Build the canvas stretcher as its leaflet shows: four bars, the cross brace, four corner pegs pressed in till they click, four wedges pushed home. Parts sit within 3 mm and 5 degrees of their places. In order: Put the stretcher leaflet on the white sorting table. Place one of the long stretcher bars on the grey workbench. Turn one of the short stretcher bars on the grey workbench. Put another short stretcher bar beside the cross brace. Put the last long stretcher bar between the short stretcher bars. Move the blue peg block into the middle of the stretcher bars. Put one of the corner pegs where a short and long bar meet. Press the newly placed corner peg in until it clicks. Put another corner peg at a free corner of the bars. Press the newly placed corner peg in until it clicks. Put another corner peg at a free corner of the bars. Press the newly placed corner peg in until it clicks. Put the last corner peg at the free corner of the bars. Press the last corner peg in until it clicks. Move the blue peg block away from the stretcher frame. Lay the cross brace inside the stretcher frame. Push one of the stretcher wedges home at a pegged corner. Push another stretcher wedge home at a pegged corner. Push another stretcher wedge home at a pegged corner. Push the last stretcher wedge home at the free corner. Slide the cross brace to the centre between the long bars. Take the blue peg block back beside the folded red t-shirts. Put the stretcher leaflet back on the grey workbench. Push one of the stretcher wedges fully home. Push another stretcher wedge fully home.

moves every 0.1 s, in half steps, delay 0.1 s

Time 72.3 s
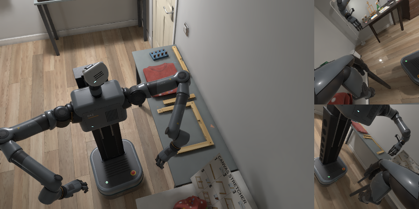C552 R393844367500600501578499562048t516515623i526579625m506579625r484580621e319770404 L515847412502600499583498556048t517486624i526421625m506421624r485421621e542774510

R503500501e504492498 B493501450
B494501456
B495501462
L503500501 B496501469
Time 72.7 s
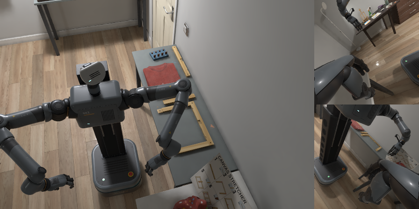C552 R374844375500600500587500550048t516515623i526579625m506579625r484580621e306769423 L502847401502600499590498543048t517486624i526421625m506421624r485421621e543773493

B496501476
R502500499 B497500483
L501500502 B499500490
B499500498
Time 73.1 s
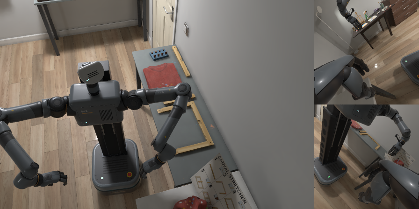C552 R366844379500600500590499544048t516515623i526579625m506579625r484580621e300769434 L495847397502600499593498537048t517486624i526421625m506421624r485421621e542773485

B496500506
B491500517
B486500530
R502496505500498500500 L502498505 B480500542
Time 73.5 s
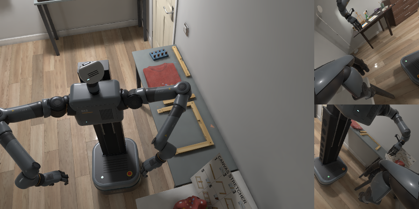C552 R369845380500600501589499546048t516515623i526579625m506579625r484580621e301769434 L497847401502600499592498539048t517486624i526421625m506421624r485421621e542773488

L502498505500498500500 B475499552
R503498501 L502500505 B470499561
B467498568
B464497574
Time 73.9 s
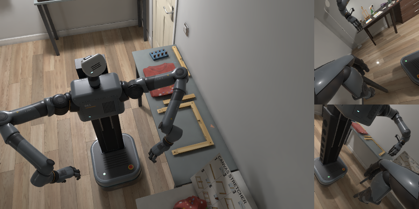C552 R385844386500600501580499560048t516515623i526579625m506579625r484580621e308769429 L509847427502600500584498554048t517486624i526421625m506421624r485421621e539773517

B461497579
R501500502 L501498502 B459497580
B459496580
L498498501499500498500 B459496581
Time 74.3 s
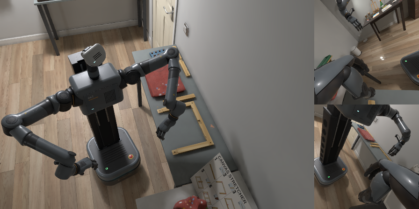C552 R407844399500600501564499577048t516515623i526579625m506579625r484580621e322770423 L518847468502600500570498572048t517486624i526421625m506421624r485421621e527772561

B459496578
B461496574
B464497568
R499500498 B466497561
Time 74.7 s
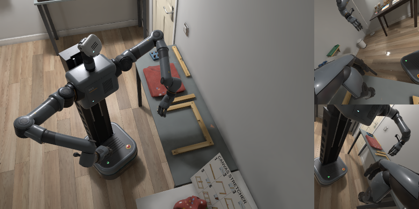C552 R426844418500600501544499590048t516515623i526579625m506579625r484580621e338770421 L517847511503600500550498586048t517486624i526421625m506421624r485421621e504772604

L500500496 B470498555
B475498547
B479498537
B484499527
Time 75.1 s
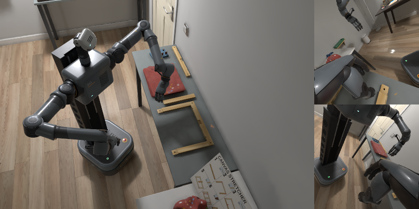C552 R436844433500600501529500596048t516515623i526579625m506579625r484580621e350770422 L511847539503600501536498593048t517486624i526421625m506421624r485421621e481772631

R498502496 L500500496 B490499517
L499500494 B497499507
R500502496 B503499509
L503502497 B510499521
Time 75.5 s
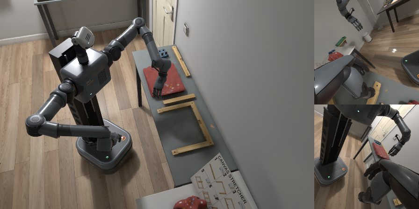C552 R437844437500600501524500597048t516515623i526579625m506579625r484580621e353769423 L508847546503600501532498595048t517486624i526421625m506421624r485421621e472772639

B517499538
R507500501 L506504504 B523500553
B528501566
R505500502 L503502503 B532502574
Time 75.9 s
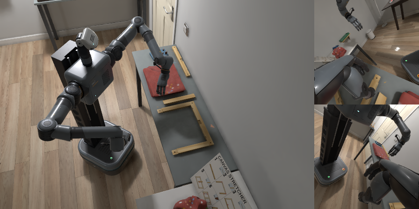C552 R456844440500600501514499599048t516515623i526579625m506579625r484580621e369769417 L515847556503600501521498598048t517486624i526421625m506421624r485421621e470773643

L501500502 B535502578
R501500502 B535502578
B534502576
B531502570
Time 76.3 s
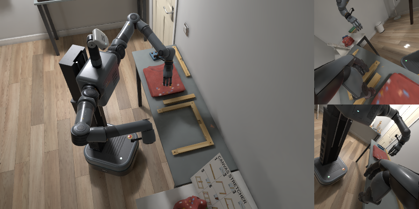C552 R492844452499600501492499600048t516515623i526579625m506579625r484580621e410770411 L524847578502600502500498600048t517486624i526421625m506421624r485421621e461772653

B527502561
B522501549
B515501534
L497498497 B508501517
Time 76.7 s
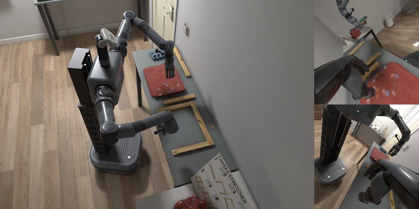C552 R516844467499600500476499597048t516515623i526579625m506579625r484580621e445770413 L527847596502600502483498599048t517486624i526421625m506421624r485421621e451772660

R494498496
L496496495
L498498496
hold
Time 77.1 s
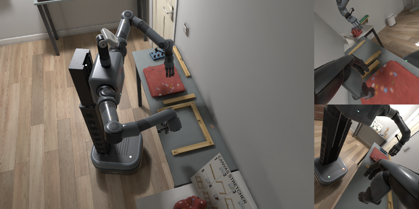C552 R518844468499600500474499597048t516515623i526579625m506579625r484580621e451769414 L526847598502600502481498598048t517486624i526421625m506421624r485421621e449773661

hold
R500500500
hold
hold
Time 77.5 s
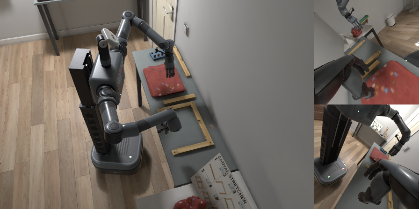C552 R518844468499600500474499597048t516515623i526579625m506579625r484580621e450769414 L527847597502600502482498598048t517486624i526421625m506421624r485421621e450773661

hold
B500500500
hold
Le497512503
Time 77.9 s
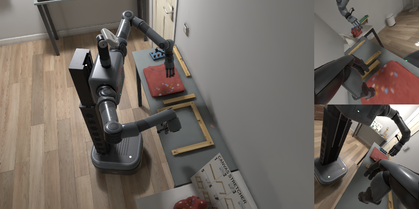C552 R518844468499600501474499597048t516515623i526579625m506579625r484580621e450769414 L527847597502600502482498598048t517486624i526421625m506421624r485421621e450773661

Le496524506
Le494528507
Le496536506
Le493544508
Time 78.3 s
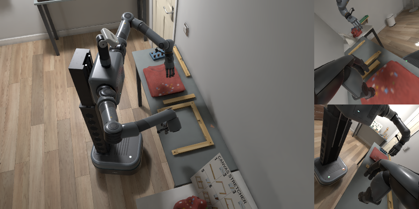C552 R518844468499600501474499597048t516515623i526579625m506579625r484580621e450769414 L526847597502600502482498598048t517486624i526421625m506421624r485421621e449777662

Le494556507
Le494568507
L500498500e491574504
Le493582499
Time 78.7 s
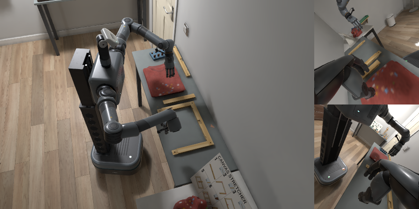C552 R518844468499600501474499597048t516515623i526579625m506579625r484580621e450769414 L527847597502600502482498598048t517486624i526421625m506421624r485421621e448789664

Le498566495
hold
hold
hold
